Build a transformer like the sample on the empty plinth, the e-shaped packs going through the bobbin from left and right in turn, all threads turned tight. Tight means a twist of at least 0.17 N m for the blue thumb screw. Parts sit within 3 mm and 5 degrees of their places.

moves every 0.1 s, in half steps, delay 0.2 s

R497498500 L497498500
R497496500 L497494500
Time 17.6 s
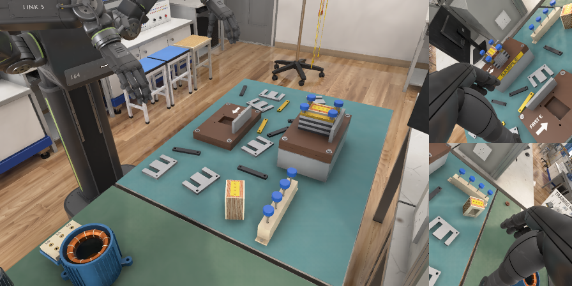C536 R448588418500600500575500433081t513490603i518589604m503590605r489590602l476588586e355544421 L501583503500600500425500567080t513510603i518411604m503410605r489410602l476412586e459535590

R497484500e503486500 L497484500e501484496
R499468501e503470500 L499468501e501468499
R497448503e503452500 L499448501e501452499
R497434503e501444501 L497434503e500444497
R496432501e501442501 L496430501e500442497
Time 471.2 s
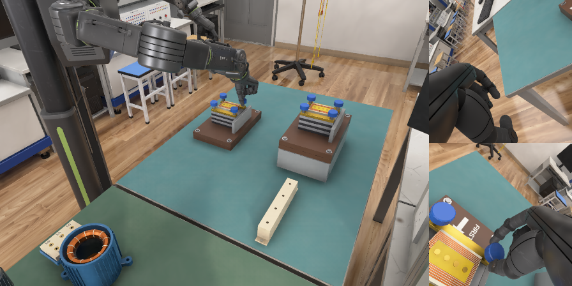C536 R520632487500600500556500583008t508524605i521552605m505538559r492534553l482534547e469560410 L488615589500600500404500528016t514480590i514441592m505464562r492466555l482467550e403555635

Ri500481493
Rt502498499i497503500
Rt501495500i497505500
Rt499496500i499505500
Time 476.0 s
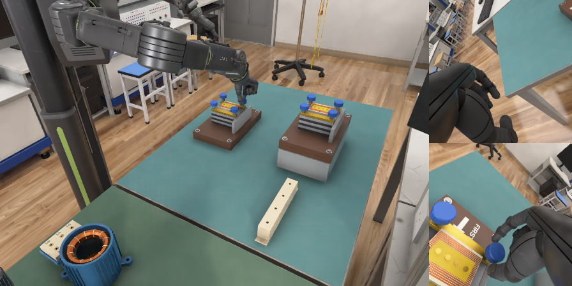C536 R520633487500600500556500583015t504520605i523557605m505538558r492534553l482534547e468560410 L488615589500600500404500528016t514480590i514441592m505464562r492466555l482467550e403555635

Rt511516498i492484495
Rt514517496i490483493
Rt515511498i491487494
hold
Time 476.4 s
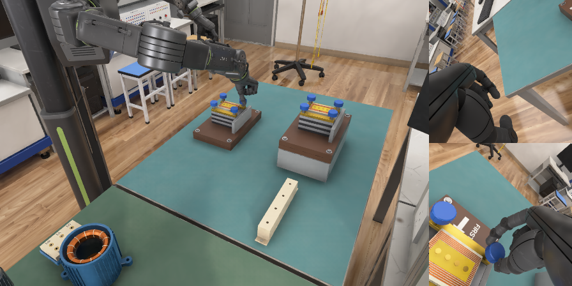C536 R520633487500600500556500583002t501529605i526548605m505538559r492534553l482534547e468560410 L488615589500600500404500528016t514480590i514441592m505464562r492466555l482467550e403555635

Rt515512497
Rt514515495i494485493
Rt514517494
Rt513518493
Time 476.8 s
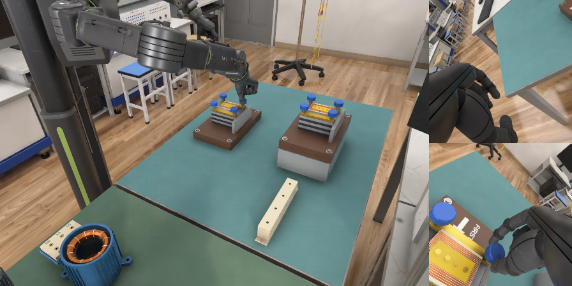C536 R520632487500600500556500583007t505525605i522551605m505538558r492534553l482534547e468560410 L488615589500600500404500528016t514480590i514441592m505464562r492466555l482467550e403555635

Ri496482492
Rt510520492
hold
Rt502499499i498502499
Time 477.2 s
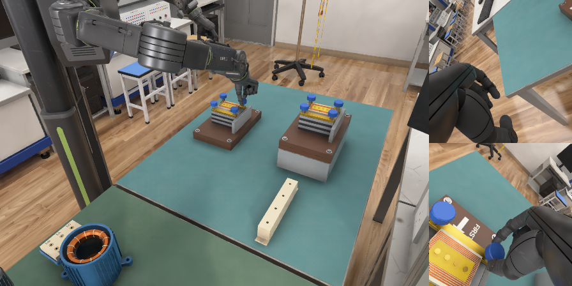C536 R520633487500600500556500583010t511523605i516554606m505538559r492534553l482534547e468560410 L488615589500600500404500528016t514480590i514441592m505464562r492466555l482467550e403555635

Rt501496500i499505500
Rt499496500i500504500
Rt494497500i505502500
Rt488501500i511498500
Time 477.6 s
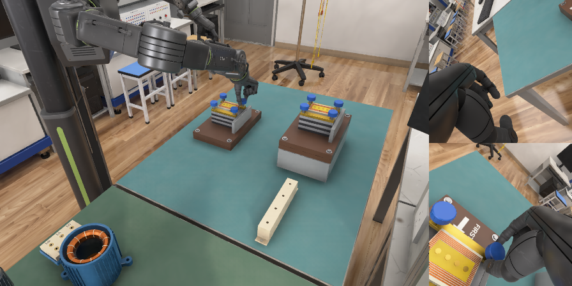C536 R520633487500600500556500583015t514521604i513558605m505538559r492534553l482534547e468560410 L488615589500600500404500528016t514480590i514441592m505464562r492466555l482467550e403555635

Rt486506500i514494500
Rt489508500i510493500
Rt498510500i502491499
Rt508514498i494486496
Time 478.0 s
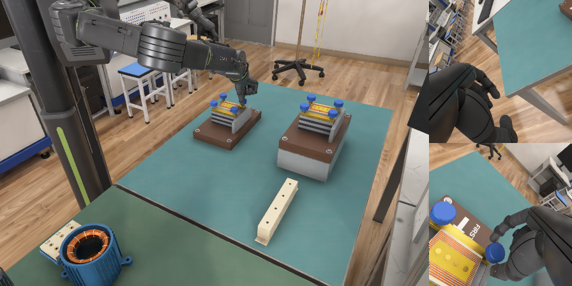C536 R520633487500600500556500583012t501522605i526555605m505538559r492534553l482534547e468560410 L488615589500600500404500528016t514480590i514441592m505464562r492466555l482467550e403555635

Rt514517497i491483494
Rt516510498i492487495
Ri492487495
Rt514510497i491487494
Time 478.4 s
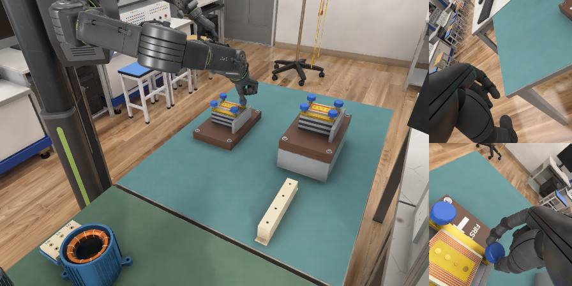C536 R520633487500600500556500583000t502530604i526548605m505538558r492534553l482534547e468560410 L488615589500600500404500528016t514480590i514441592m505464562r492466555l482467550e403555635

Rt514513496
Rt513515495i493485493
Rt513517493
hold
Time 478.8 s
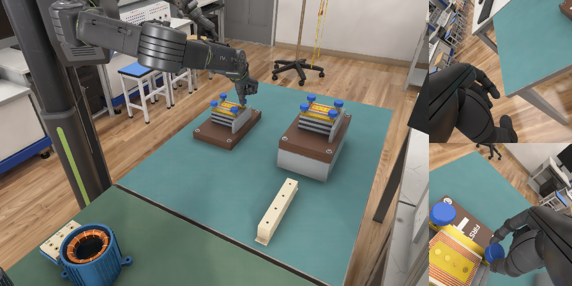C536 R520632487500600500556500583007t506525605i520552606m505538559r492534553l482534547e469560410 L488615589500600500404500528016t514480590i514441592m505464562r492466555l482467550e403555635

Rt510520492
Ri499481492
Rt502500499i496501499
Rt501496499i497504499
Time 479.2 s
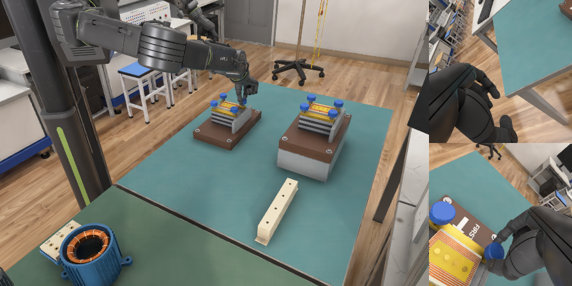C536 R520632487500600500556500583010t512523605i516554606m505538558r492534553l482534547e468560410 L488615589500600500404500528016t514480590i514441592m505464562r492466555l482467550e403555635

Rt500495500i500504500
Rt497497500i503503500
Rt491500500i509500500
Rt486504500i513496500
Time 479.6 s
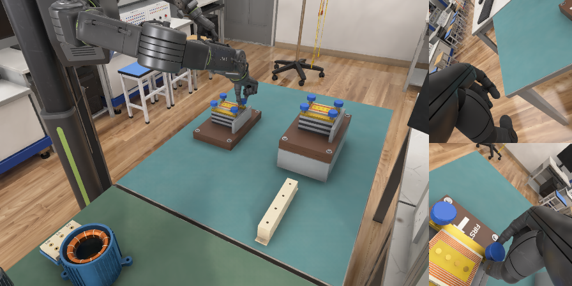C536 R520633487500600500556500583015t514520604i513558605m505538559r492534553l482534547e468560410 L488615589500600500404500528016t514480590i514441592m505464562r492466555l482467550e403555635

Rt486507500i512493500
Rt494509500i506492500
Rt504513500i497488498
Rt512517498i491483495
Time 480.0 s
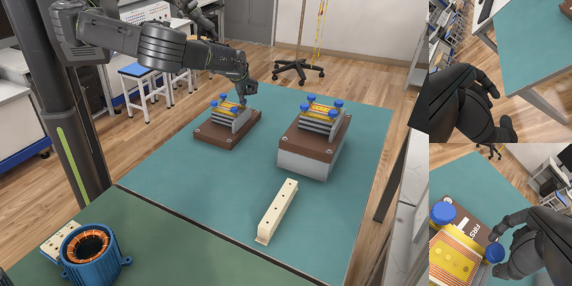C536 R520633487500600500556500583010t499523604i527554605m505538559r492534553l482534547e468560410 L488615589500600500404500528016t514480590i514441592m505464562r492466555l482467550e403555635

Rt514516496i491483493
Rt516511498i493487495
Rt516511497i492487494
Rt515512496i491486493
